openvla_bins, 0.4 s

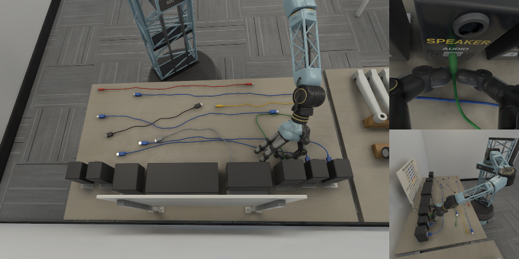R 376 123 939, -15 88 44, -99 -15 -5, 4, tips 0 -16 158, 30 97 175, 0 12 160, -30 108 170. Base. Camera 976, -7 -38 -92

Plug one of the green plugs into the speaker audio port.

128 126 129 128 128 128 10 128 115 136 128 129 128 128 148 140 128 128 128 128 128 128
